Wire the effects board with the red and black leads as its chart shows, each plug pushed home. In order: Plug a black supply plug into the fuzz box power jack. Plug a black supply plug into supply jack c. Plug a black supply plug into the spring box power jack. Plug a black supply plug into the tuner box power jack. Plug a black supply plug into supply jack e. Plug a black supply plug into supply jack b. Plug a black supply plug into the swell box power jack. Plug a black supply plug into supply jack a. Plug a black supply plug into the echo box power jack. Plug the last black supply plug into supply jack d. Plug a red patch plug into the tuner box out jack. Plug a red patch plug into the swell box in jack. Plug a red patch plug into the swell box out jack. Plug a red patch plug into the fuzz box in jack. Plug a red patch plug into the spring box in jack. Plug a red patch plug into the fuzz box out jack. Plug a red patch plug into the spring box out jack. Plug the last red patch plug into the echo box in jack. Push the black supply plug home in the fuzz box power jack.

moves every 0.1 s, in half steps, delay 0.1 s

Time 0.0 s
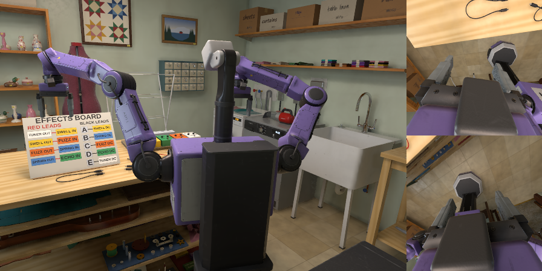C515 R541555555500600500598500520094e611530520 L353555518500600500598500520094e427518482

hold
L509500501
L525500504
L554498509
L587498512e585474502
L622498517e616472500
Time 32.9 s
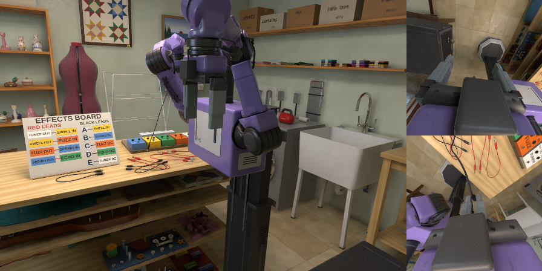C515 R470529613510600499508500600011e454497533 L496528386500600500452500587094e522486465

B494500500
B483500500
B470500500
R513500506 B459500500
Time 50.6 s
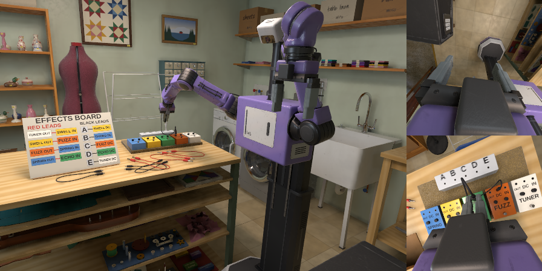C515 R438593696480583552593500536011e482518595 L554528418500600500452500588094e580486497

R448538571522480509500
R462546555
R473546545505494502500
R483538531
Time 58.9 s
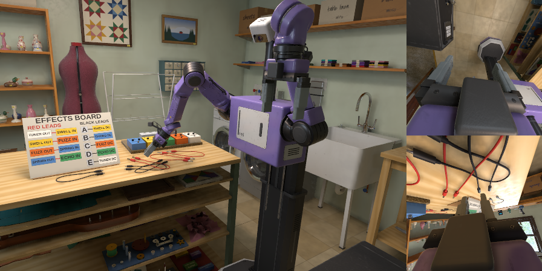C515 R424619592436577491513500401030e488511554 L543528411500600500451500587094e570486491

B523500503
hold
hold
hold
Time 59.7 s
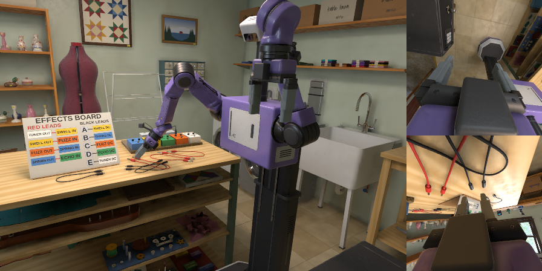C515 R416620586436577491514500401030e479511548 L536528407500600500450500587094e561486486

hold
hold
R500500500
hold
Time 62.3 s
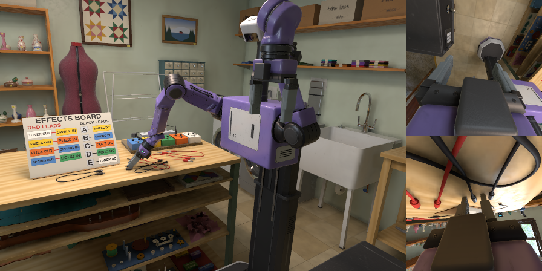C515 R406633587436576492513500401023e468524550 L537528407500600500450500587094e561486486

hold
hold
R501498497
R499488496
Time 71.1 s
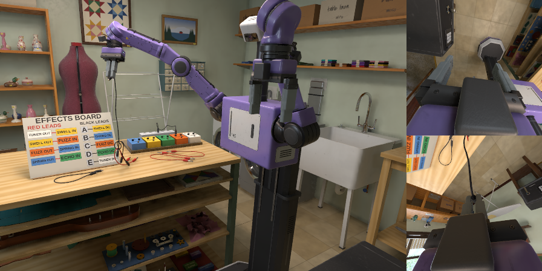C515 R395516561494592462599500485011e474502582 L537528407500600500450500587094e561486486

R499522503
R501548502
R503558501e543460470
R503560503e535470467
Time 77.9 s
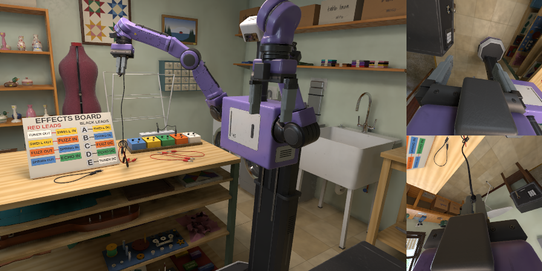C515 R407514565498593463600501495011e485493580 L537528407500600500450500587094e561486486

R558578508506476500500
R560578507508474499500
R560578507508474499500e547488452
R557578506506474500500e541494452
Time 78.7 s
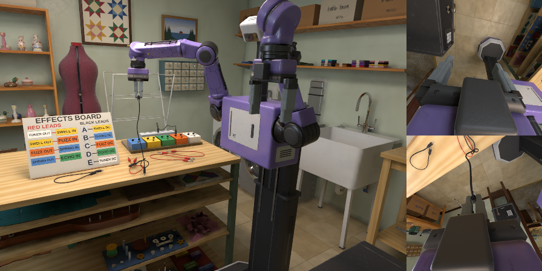C515 R426541568506595469597501523011e503487565 L537528407500600500450500587094e561486486

R551576520492472496500
R550576521490474497500e503500497
R550576523490472495500e496502499
R550578523490472495500e490502501
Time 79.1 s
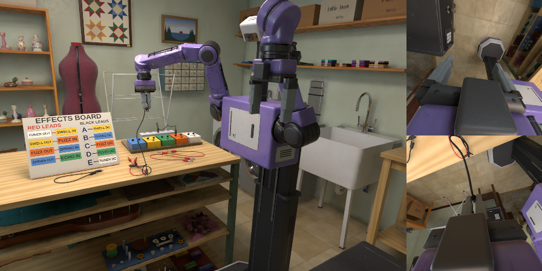C515 R434554571513593467592501538011e506486564 L537528407500600500450500587094e561486486

R551578520490472495500e486502507
R552578522489474493500e482504508
R550576523489474493500e478506510
R548568522492476494500e475506509
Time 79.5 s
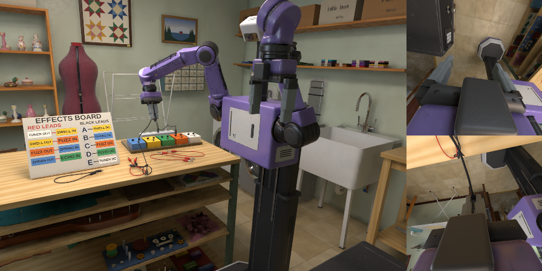C515 R443568575522591464585500553011e504487565 L537528407500600500450500587094e561485486

R541560520492478494500e477506506
R531546515494484496500
R522532509497488497500
hold
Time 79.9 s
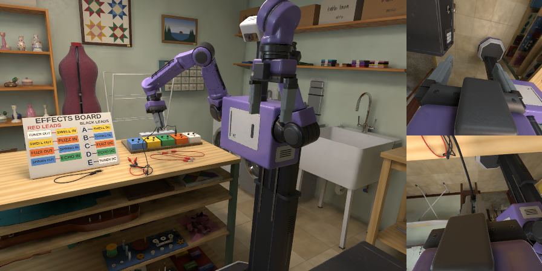C515 R450578578530588463578501563011e499488566 L537528407500600500450500587094e561486486

R505506502
hold
hold
hold
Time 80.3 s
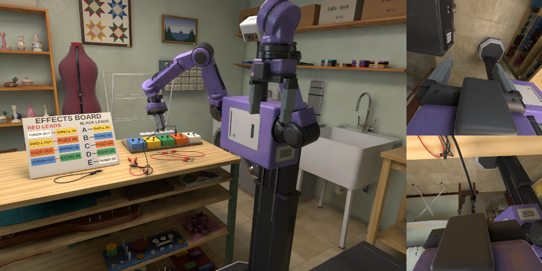C515 R451579579531588463577500564011e498488566 L537528407500600500450500587094e561486486

R498506511503496503500
R494516525506490506500
R487532553515480514500
R480546577522470522500
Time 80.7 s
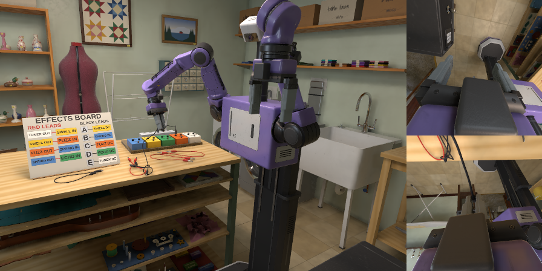C515 R450581581530589466574501567011e498489566 L537528407500600500450500587094e561486486

R471560601528460531500
R466568616532454538500e463524485
R458572624531456542500e463522496
R454568624532464544500
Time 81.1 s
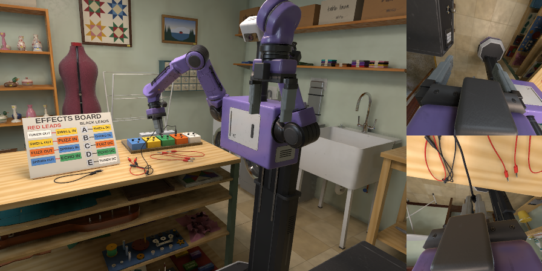C515 R445591598519597485557502582011e493491565 L537528407500600500450500587094e561486486

R444558619530480545500
R433548612530500545500
R422536603530522545500
R413526598531540542500e455530509
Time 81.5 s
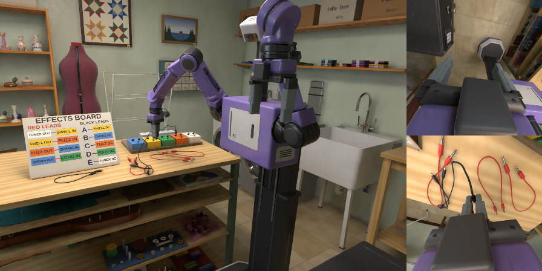C515 R435601617494600502549501587011e486494569 L537528407500600500450500587094e561486486

R408520595533550541500e447542495
R408518595537554538500
R410516595538554536500
R414514595539552533500
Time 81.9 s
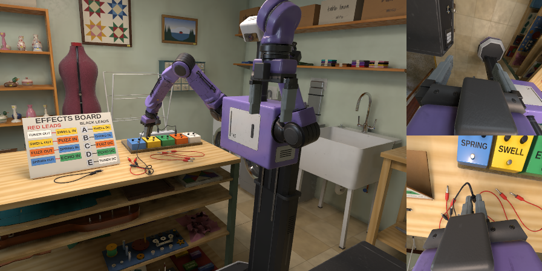C515 R419605633476594525571500571011e477501570 L537528407500600500450500587094e561486486

R422512593538544529500
R431510587534534524500
R440508584530522519500
R449506579527512516500
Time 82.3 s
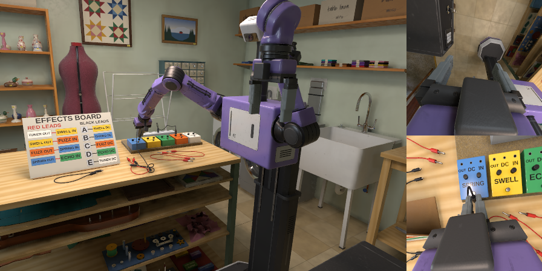C515 R406607649471582549586500551011e466516565 L537528407500600500450500587094e561486486

R457504578524506515500
R460502575524502515500
R465500569522500514500
R468500560518500511500
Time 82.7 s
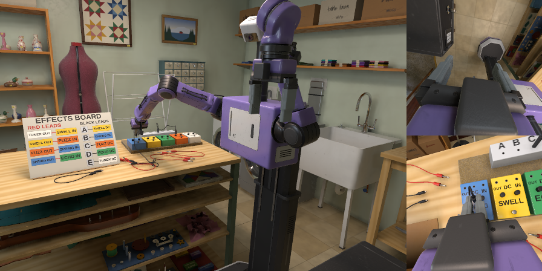C515 R398608662467571562588500548011e460526568 L537528407500600500450500587094e561486486

R477500544513500508500
R483500531510500505500
hold
hold
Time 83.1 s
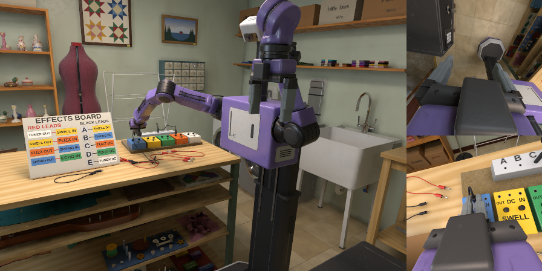C515 R394608669464565567588500548011e457532572 L537528407500600500450500587094e561486486

hold
R500500500
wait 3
R499504504
R499510509
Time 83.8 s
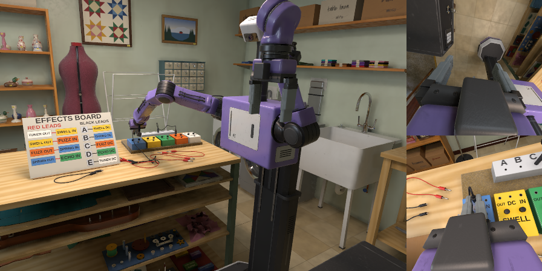C515 R394608670463564567588500548011e456532573 L537528407500600500450500587094e561486486

R497518510
R496524508
R497522503
R501518502501502502500
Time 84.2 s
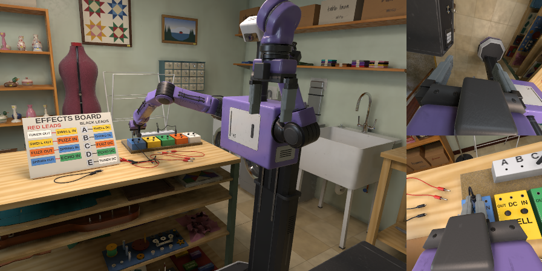C515 R393611671463564567588500548011e456534574 L537528407500600500450500587094e561486486

R500516500501506502500e493538486
R500518500500510500500e493552475
R498524501500502500500e493538492
R501526502500494500500e497496522
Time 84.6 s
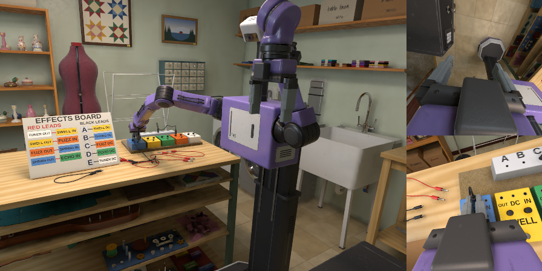C515 R393614671465564568589501545011e455539573 L537528407500600500450500587094e561486486

R501528504499484498500e507442563
R501528504497482497500e516422590
R501526504495492498500
R501524502494506496500
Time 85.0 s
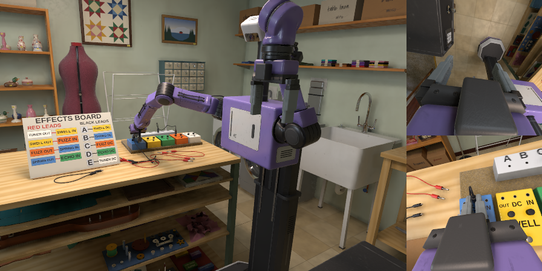C515 R393615671460562567586501551011e455534579 L537528406500600500450500587094e561486486

R500508500497510497500
R499498498499508496500
R499496498
hold
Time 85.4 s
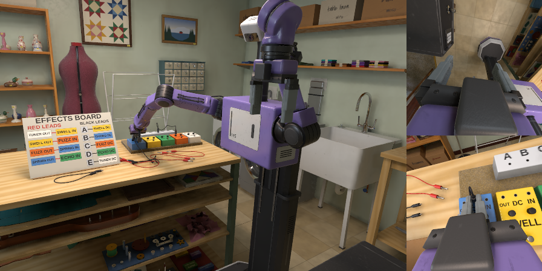C515 R393616671463563568588501548011e455538575 L537528407500600500450500587094e561486486

hold
hold
hold
hold
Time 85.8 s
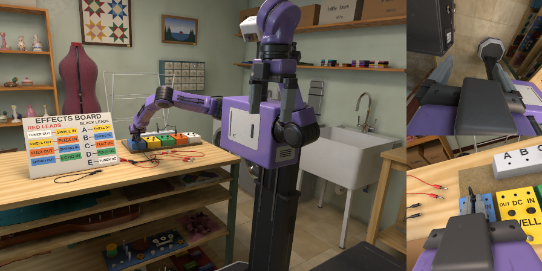C515 R393616671463564567588500548011e455539574 L537528407500600500450500587094e561486486

R502496499500500500510
hold
hold
hold
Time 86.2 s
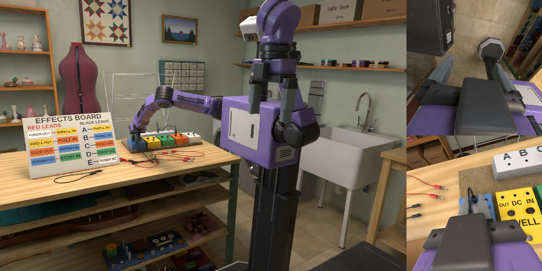C515 R393615671463564567588500548021e455538574 L537528407500600500450500587094e561486486

R501498497
R503492490
R510478480
R519462464497500499500
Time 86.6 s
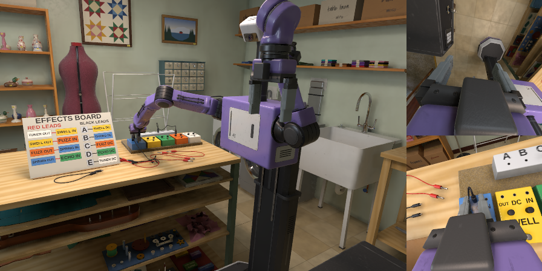C515 R393615671463565567588500548021e455538574 L536528407500600500450500587094e561486486

R527444450492500494500e523454450
R532430440482500491500e530446445
R533428436469500485500e532440459
R533434438457500479500
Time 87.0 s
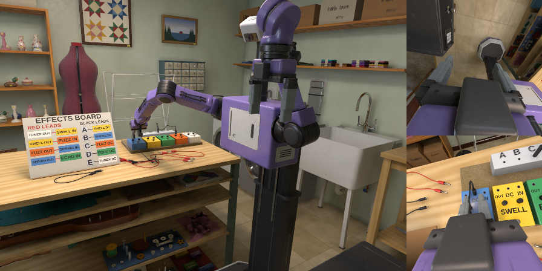C515 R397607663465568564588500548021e458530567 L537528407500600500450500587094e561486486

R533452442445500470505
R534474446438502467500
R534490446435502465500
R534498446433502464503
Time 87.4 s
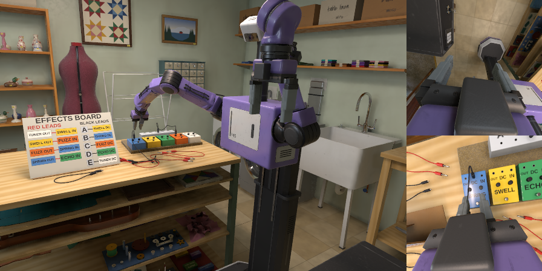C515 R403598653476587542588501548026e463519568 L537528407500600500450500587094e561486486

R533504444433500464504e504478596
R532510446431500465500e501494606
R532518446431500465500e496512611
R531528449431500465500
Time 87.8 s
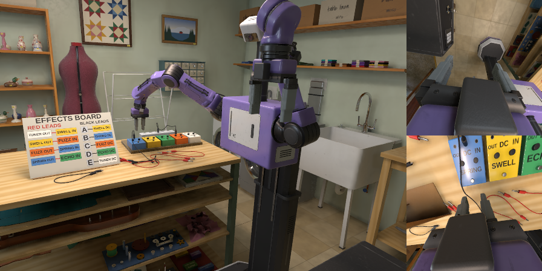C515 R409598644496600506588501547030e464514583 L537528407500600500450500587094e561486486

R528530452436500467500
R524530460441500470500
R520522467451500475500
R516516478464500483500
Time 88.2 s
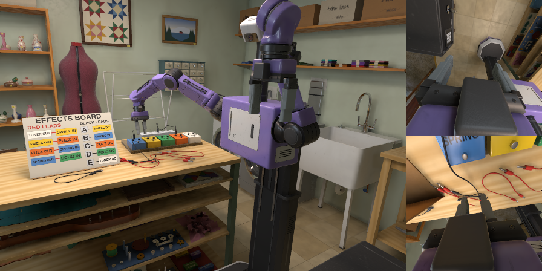C515 R413603635516594469588500547030e463519601 L537528407500600500450500587094e561486486

R510510486477500489500
hold
hold
R501500497
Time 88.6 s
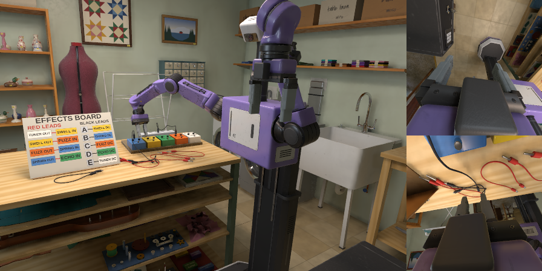C515 R415606633524586454588500547030e463525610 L537528407500600500450500587094e561486486

hold
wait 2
R495490491498506501500
R488480477497512499500
R475460453495524498500
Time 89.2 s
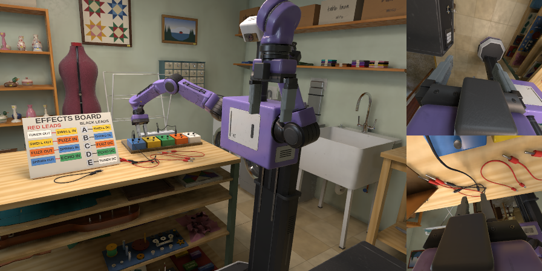C515 R415605632524585453589500546030e463525610 L537528407500600500450500587094e561486486

R464440432493534498500
R450420411490546497500e517444464
R443408397489554498500e522438459
R437402391487560498500e528434452
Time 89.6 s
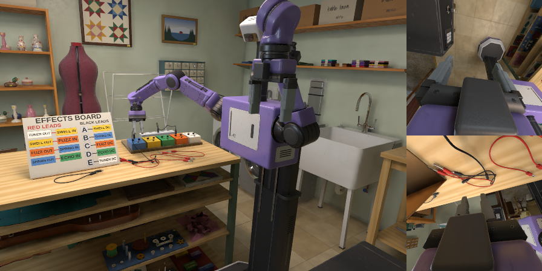C515 R410597622516583447596501529030e465519607 L537528407500600500450500587094e561486486

R436402389487562498500e533434448
R434408389485562501500e533438444
R435422391485562501500e532446438
R434450394484564503500e527456431
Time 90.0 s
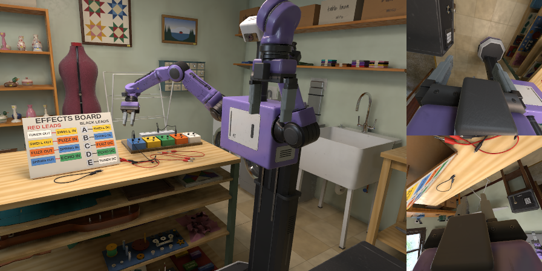C515 R399580603496579439600500494030e470508598 L537528407500600500450500587094e561486486

R434478394485566505500e522466423
R433510398486568507500e515478416
R434530402488568508500e512488413
R440540413490564508500e510498418
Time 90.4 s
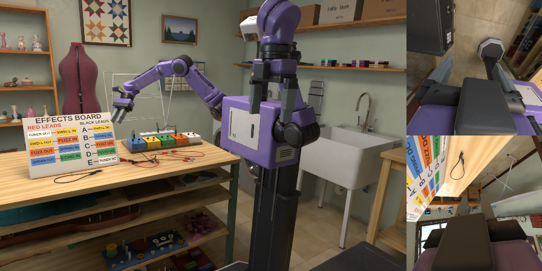C515 R388574584470573438590500457030e474501586 L537528407500600500450500587094e561486486

R448540425492558507500e508504425
R462532445494544506500e506506443
R474522462496530506500e503504459
R487512481
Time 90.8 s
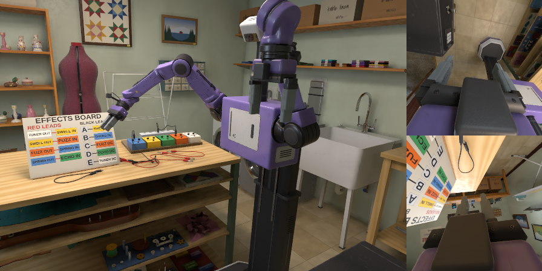C515 R379581571448568449570500429030e476501573 L537528407500600500450500587094e561486486

R495506493499508503500
hold
hold
hold
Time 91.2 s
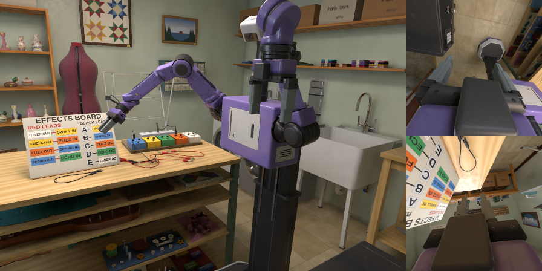C515 R378582568443567452565500424030e476501570 L537528407500600500450500587094e561485486

B499500500
B493500500
R500500500 B480500500
B466500500
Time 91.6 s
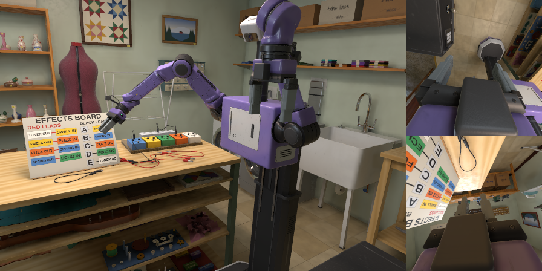C515 R378583568443567452565500424030e477501571 L537528407500600500450500587094e562485487

B453500499
B444500499
B439500499
B438500499
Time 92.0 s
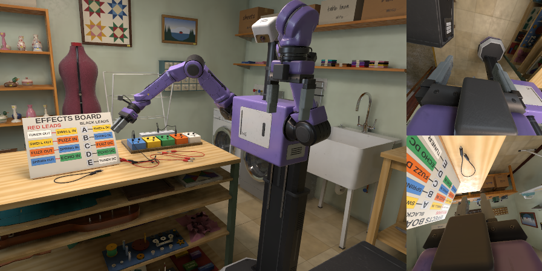C515 R394582577443567452565500424030e493501579 L553528416500600500450500587094e578485496

B440500499
B446500499
B455500500
B467500500
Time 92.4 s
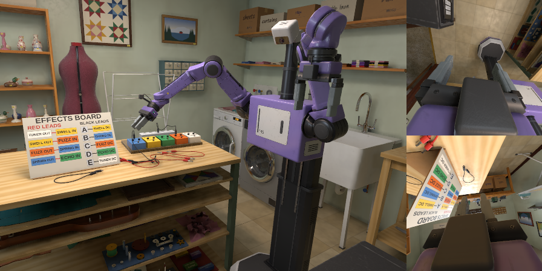C515 R416582590443566452565500424030e514501592 L575528429500600500450500587094e599485508

B482500500
hold
hold
hold
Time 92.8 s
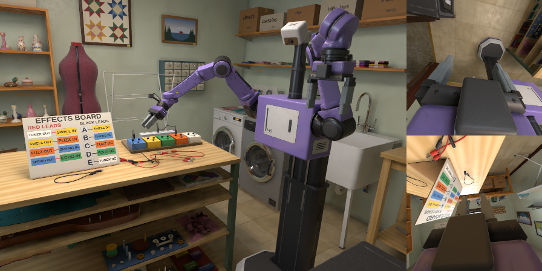C515 R425582596443566452565500424030e522501597 L583527434500600500451500587094e607485513

hold
R505494502500500500500
R505496502
hold
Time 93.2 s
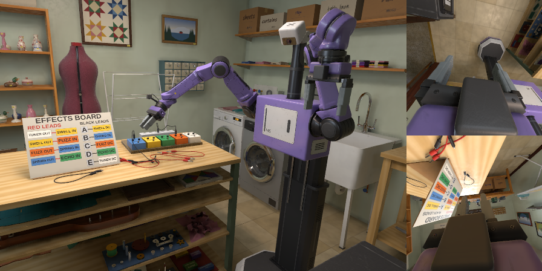C515 R424582595443567452565500424030e522501597 L582528433500600500451500587094e607485512

hold
hold
hold
hold
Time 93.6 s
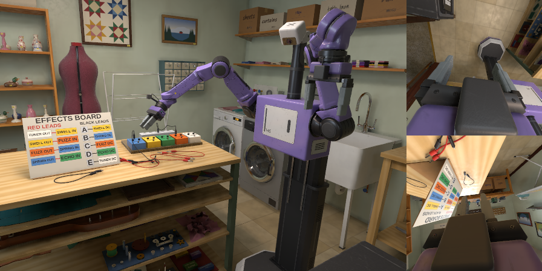C515 R423583595443567452565500424030e522502596 L582528433500600500451500587094e607485512

R501508504
R498522505
R492544513
R489564518
